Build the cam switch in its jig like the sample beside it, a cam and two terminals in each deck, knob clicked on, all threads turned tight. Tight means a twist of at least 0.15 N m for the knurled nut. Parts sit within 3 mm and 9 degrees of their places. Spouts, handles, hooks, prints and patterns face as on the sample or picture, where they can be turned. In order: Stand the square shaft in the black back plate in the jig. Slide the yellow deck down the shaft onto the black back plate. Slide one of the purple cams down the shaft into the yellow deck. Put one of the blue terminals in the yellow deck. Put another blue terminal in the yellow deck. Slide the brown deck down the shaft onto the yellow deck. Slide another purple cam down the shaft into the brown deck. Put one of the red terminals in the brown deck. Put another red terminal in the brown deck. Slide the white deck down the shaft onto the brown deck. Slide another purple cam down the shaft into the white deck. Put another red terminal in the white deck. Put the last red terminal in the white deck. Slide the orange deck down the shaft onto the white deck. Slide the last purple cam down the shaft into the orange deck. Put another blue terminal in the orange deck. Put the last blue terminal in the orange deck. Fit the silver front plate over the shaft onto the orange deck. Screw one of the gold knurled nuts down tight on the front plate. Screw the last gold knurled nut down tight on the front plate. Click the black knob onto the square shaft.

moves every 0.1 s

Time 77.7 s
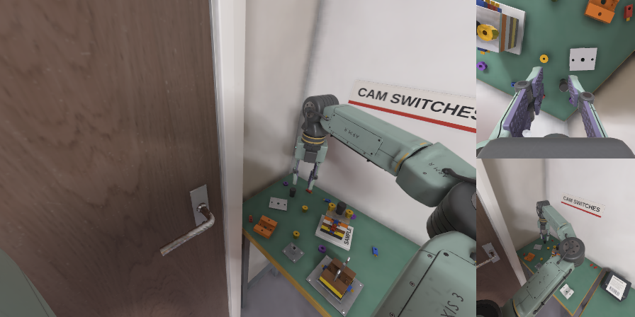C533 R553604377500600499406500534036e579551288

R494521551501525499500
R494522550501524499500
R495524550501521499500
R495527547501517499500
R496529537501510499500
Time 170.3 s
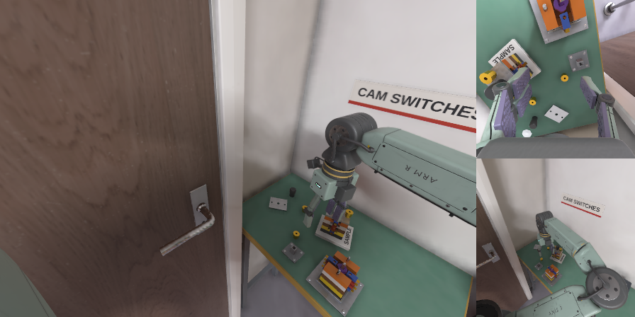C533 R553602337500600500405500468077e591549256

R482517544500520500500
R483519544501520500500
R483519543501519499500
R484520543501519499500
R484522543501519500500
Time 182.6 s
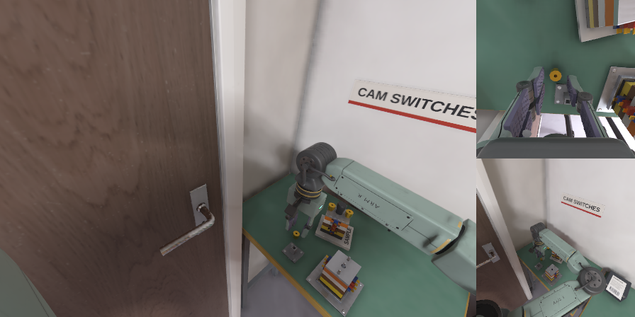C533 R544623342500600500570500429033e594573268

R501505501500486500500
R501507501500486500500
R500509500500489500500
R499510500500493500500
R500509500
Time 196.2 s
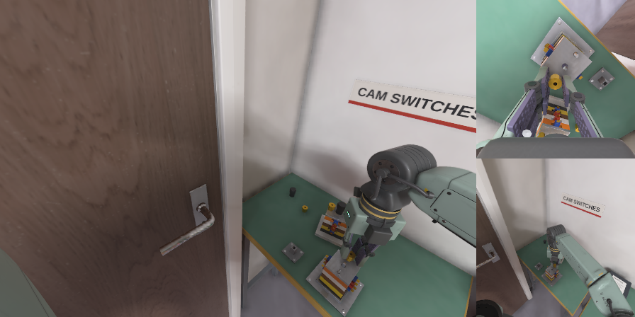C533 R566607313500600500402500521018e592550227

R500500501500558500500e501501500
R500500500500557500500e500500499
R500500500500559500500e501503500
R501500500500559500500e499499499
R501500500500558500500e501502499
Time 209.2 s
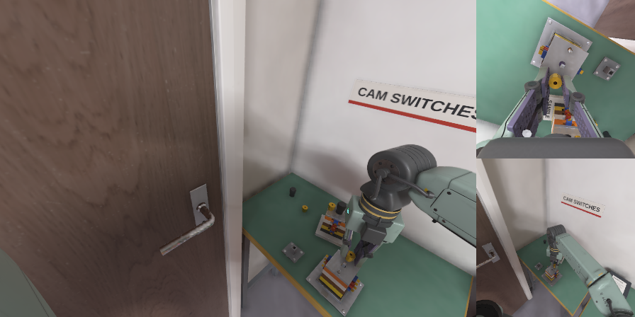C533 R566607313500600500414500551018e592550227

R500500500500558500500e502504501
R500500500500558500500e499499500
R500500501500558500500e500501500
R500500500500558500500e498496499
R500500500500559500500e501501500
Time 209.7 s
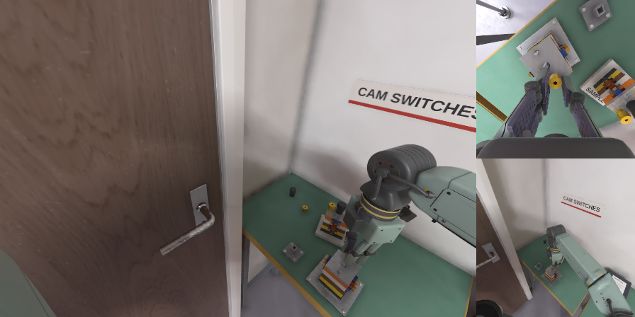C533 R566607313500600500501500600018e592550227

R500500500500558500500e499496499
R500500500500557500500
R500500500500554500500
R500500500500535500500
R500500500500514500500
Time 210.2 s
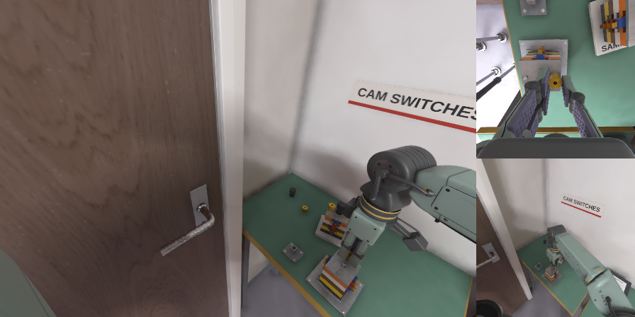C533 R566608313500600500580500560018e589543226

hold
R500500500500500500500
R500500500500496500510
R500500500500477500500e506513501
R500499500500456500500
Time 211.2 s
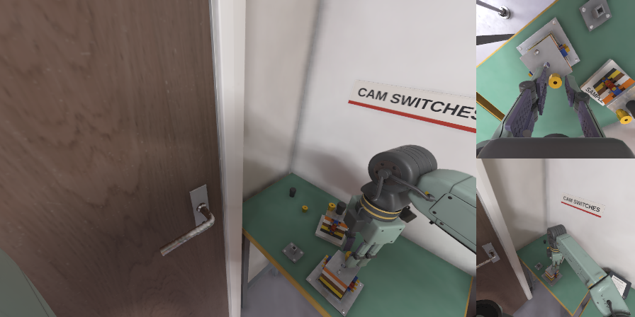C533 R566608313500600500480500598028e595558228

R500500500500442500500e502507503
R499500500500442500500
R500500500500444500500e500500500
R500500500500442500500e500500500
R500500499500442500500e499496498
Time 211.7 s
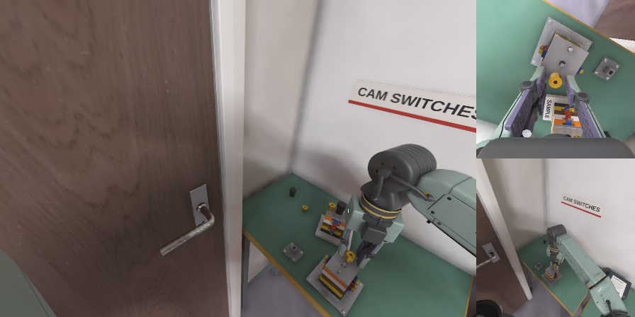C533 R566607313500600500405500532028e596561229

R499500500501442500500e500500498
R500500500501442500500e501504499
R500500500500442500500e500500500
R500500500500443500500e500499500
R500500500500443500500e499496499
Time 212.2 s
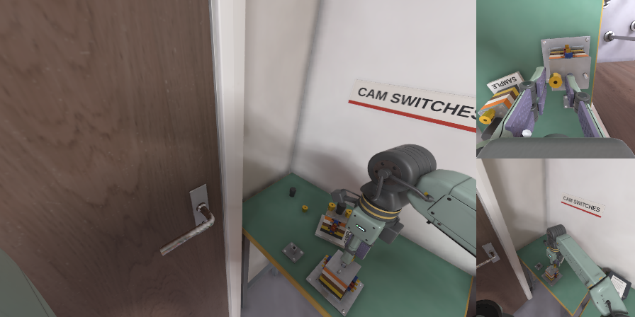C533 R566607313500600500425500434028e596561229

R500500499500442500500
R501500499500443500500e500500499
R500500500500443500500e500500500
R500499500500442500500e499495498
R500500501500442500500e501502500
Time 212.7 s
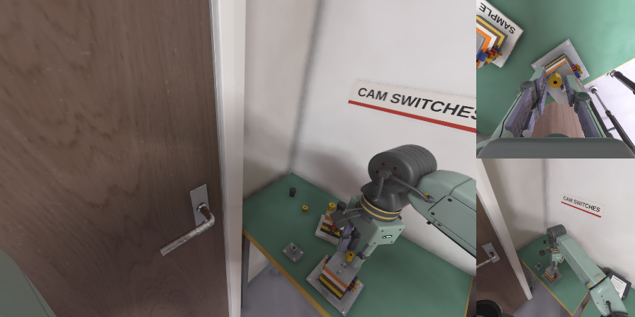C533 R566607313500600500520500402028e596561229

R501500500501442500500e500501498
R500500500500442500500e501503500
R500500500500442500500e499497500
R500500501500442500500e500499501
R500500500500442500500
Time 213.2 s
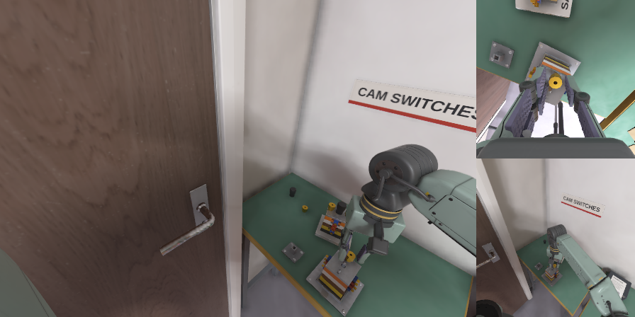C533 R566607313500600500595500468028e596561229

R500500500500450500486
R500500500500488500500e500501501
R500500500500531500500
R500500500500553500500
R500500500500557500500
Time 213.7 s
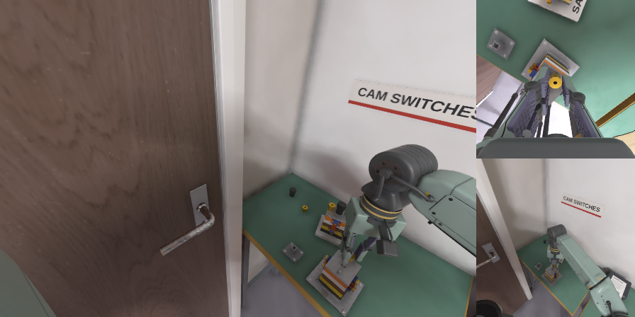C533 R566607313500600500594500467018e595560229

R500500500500558500500
R500500500500558500500
R500500500500558500500e494483497
R500500500500559500500e496490499
R500500500500558500500e499498500
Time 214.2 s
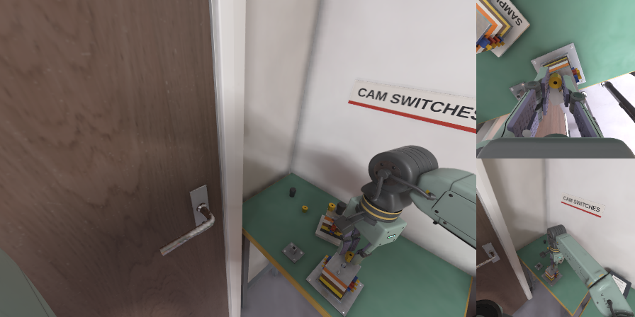C533 R566608313500600500518500402018e592551226

R500500500500557500500e499498500
R499500500500558500500e499498501
R500500500500557500500e499498501
R500500501500558500500e502504502
R500500501500559500500e500499501
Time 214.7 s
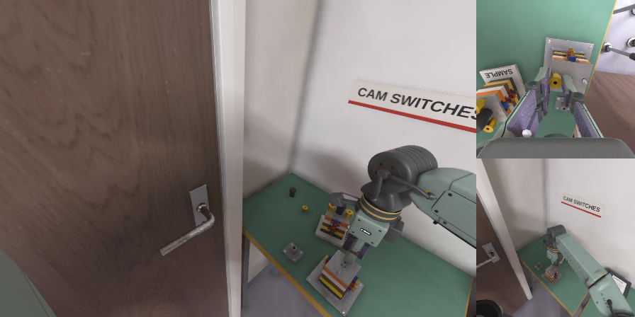C533 R566608313500600500424500435018e592551226

R500500501500557500500e501502501
R500500500500558500500e499498500
R500500500500559500500e500501501
R500500500500558500500e500500500
R500500501500558500500e501502501
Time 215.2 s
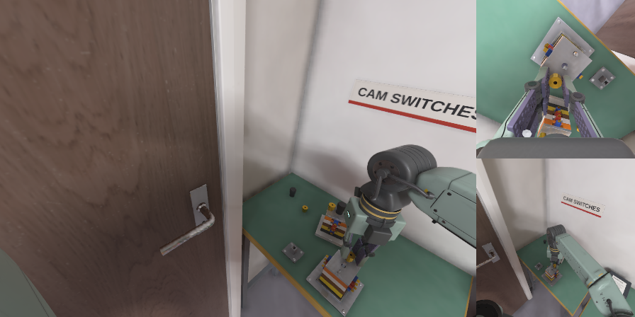C533 R566607313500600500405500533018e592551227

R500500501500559500500e499497501
R500500500500558500500e500500500
R500500500500558500500e499498499
R500500500500557500500e500500500
R500500500500558500500e499498499
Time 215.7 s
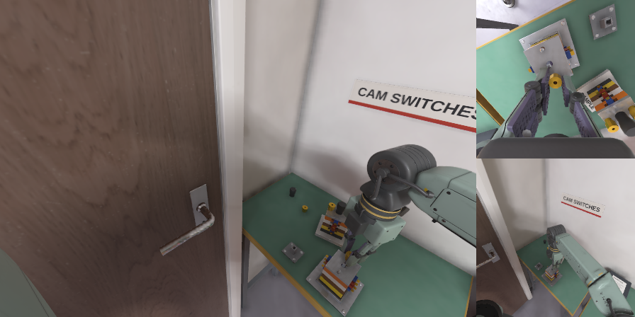C533 R566607313500600500481500598018e592550227

R500500500500558500500e501502500
R500500500500559500500
R500500500500559500500e497493498
R500500500500554500500e498496499
R500500500500535500500
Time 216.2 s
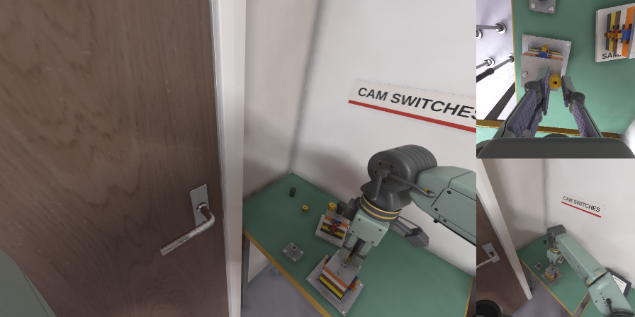C533 R566607313500600500574500567018e591548226

R500500500500514500500
hold
hold
R500500500500477500510
R500500500500454500500e510523504
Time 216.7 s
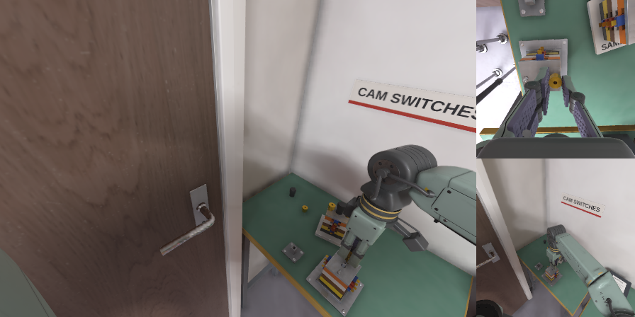C533 R566607313500600500575500567019e591548226

R500500501500443500500
R500500501500442500500
R500500500500442500500
R500500500500442500500
R500500500500442500500e502507502
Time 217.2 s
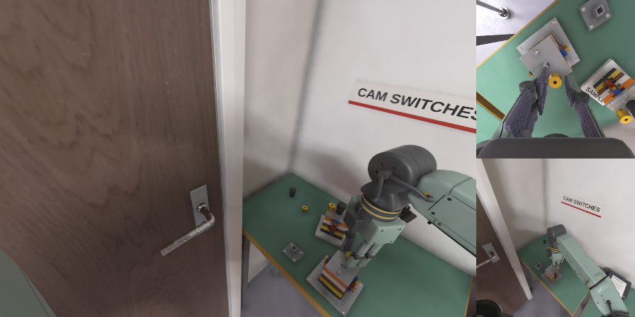C533 R566608313500600500480500598028e596561229

R500500500500442500500e500501500
R500500499500442500500e499497498
R499500500500443500500
R500500500500443500500e500499500
R500500500500442500500e500500500
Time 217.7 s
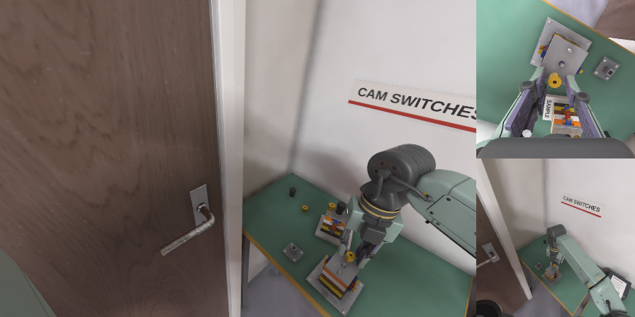C533 R566607313500600500405500532028e596562229

R500500499500442500500e498493497
R499500500500442500500
R500500500500443500500e501502499
R500500500500442500500e501502498
R501500499500443500500e499496497
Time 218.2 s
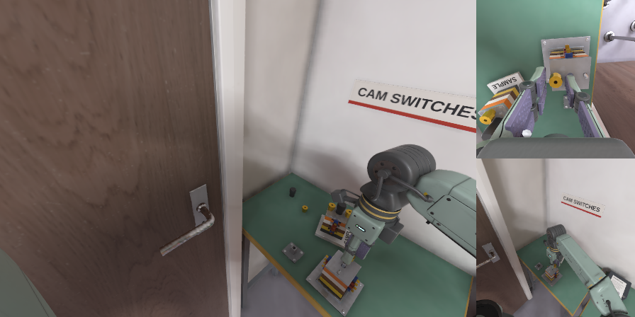C533 R566607313500600500425500434028e596561229

R500500500500442500500e500499498
R500500500500441500500e501503500
R500500500500441500500e500501500
R500500500500442500500e500500500
R500500500500443500500e499497499
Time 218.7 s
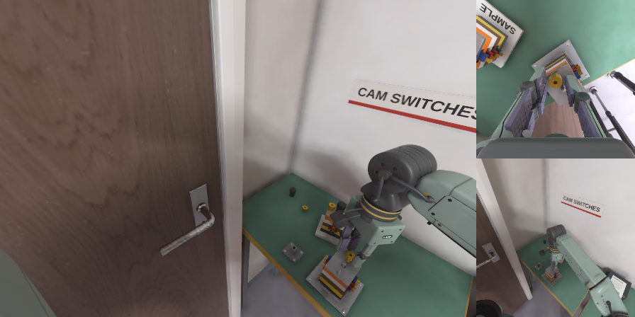C533 R566607313500600500520500402028e596561229

R500500501500443500500e501503501
R501500500500442500500e500500499
R500500500500441500500e501503501
R500500500500442500500
R500500501500443500500
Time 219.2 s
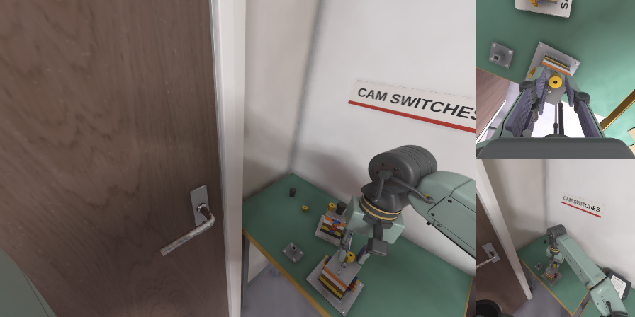C533 R566608313500600500594500467028e596564230

R501500501500449500483
R500500500500488500500
R499500500500530500500
R500500499500553500500e494477494
R500500499500557500500
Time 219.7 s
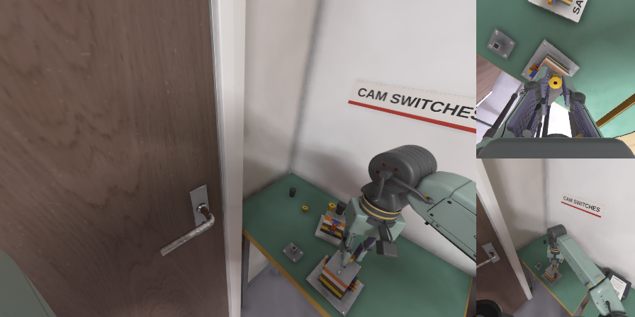C533 R566607313500600500594500467019e596564230

R500500499500558500500
R500500500500558500500
R499500500500558500504
R499500500500558500500
R499500500500557500500e495487498
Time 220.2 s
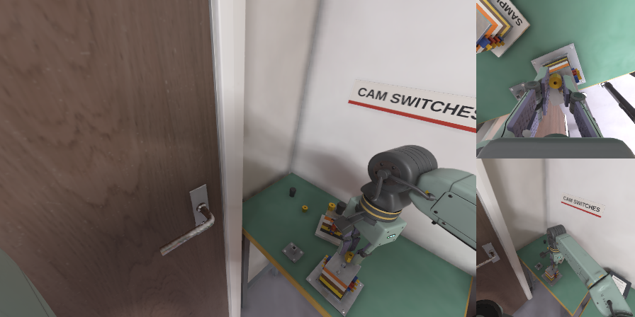C533 R566607313500600500519500402018e592552227

R500500500500558501500e498495500
R500500500500557501500e501503501
R500500500500558500500e500500501
R499500501500557500500e500500502
R499500501500559500500e499496501
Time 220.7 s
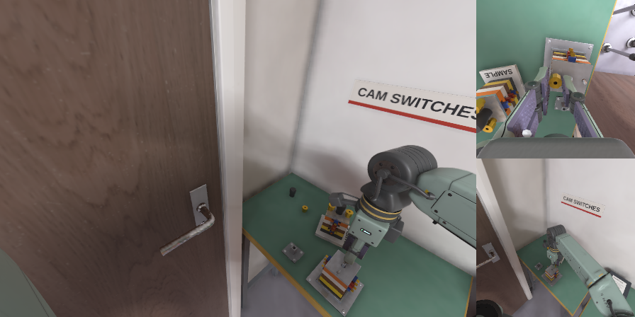C533 R566607313500600500424500435018e592551227

R500500501500558500500e500500501
R500500500500557500500e502505500
R500500501500558500500e501502500
R500500501500555500500e500499500
R500500501500542500500e501503501
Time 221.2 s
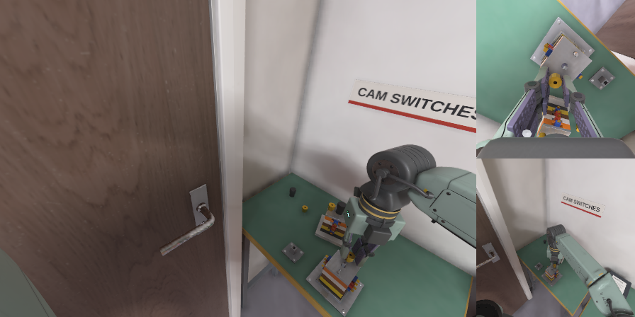C533 R566607313500600500405500531018e592551227

R500500500500529500500
R500500500500492500500e499498500
hold
hold
hold
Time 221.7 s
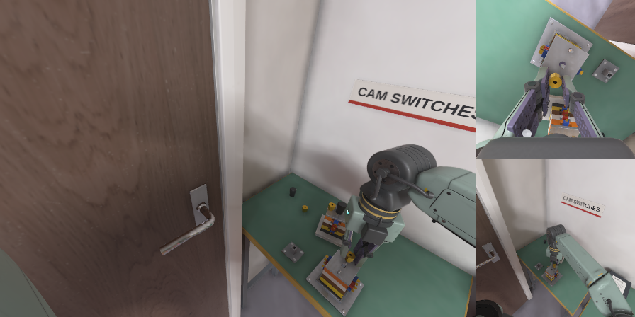C533 R566607313500600500407500538018e592551227

hold
R501500500500506500490
R501500500500513500500
R501500500500516500500
R500500500500516500500e501502500
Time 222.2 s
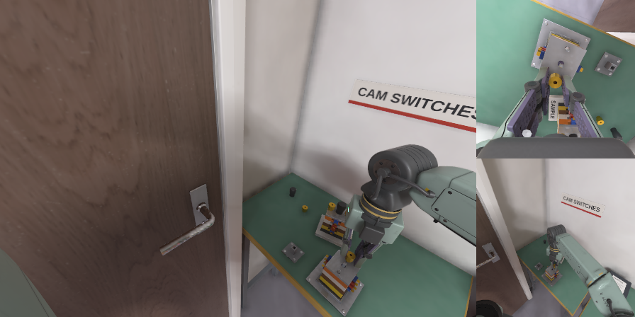C533 R566607313500600500415500553018e591549226

R500500500500517500500e505511502
R500500501500516500500
R500500501500510500500
hold
hold
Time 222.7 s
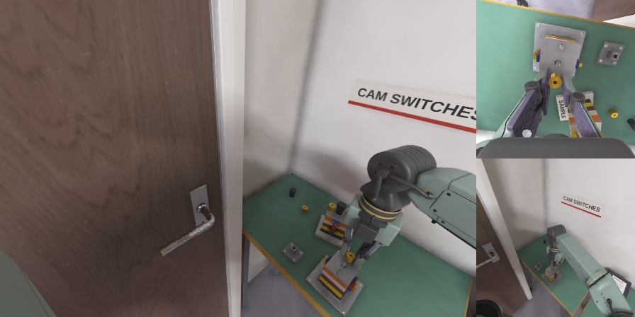C533 R566608313500600500425500567018e592551227

R500500500500501500510
hold
hold
hold
hold
hold
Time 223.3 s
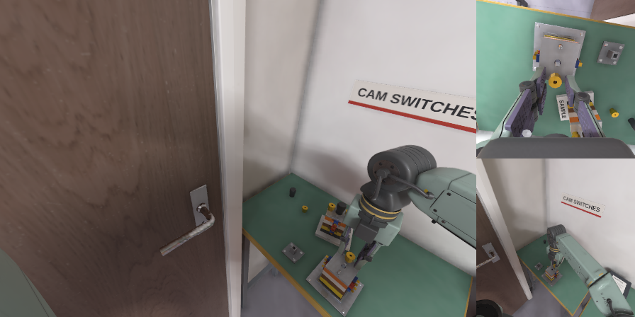C533 R566608313500600500426500567028e592551227

R500489500
R500478503500499500505
R498472516500495500500
R496474531500490500500
R496481539500485500500
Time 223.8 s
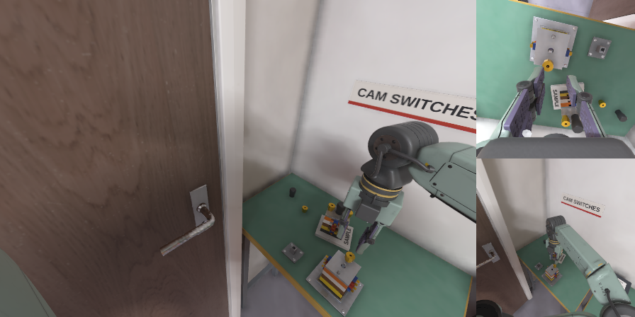C533 R565597320500600500421500562033e592547234

R495489540500482500500
R495495541500480500500
R495499540501481500500
R495502541501480500500
R495505540501480499500
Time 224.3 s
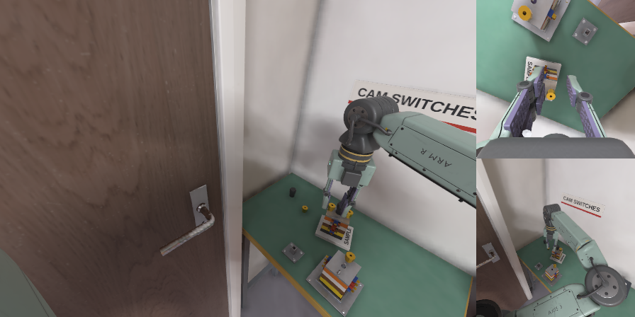C533 R563594341499600499405500531033e591548256

R495508540501480499500
R495510540501481500500
R496514538501481500500
R496519537501481500500
R496528533501482500500
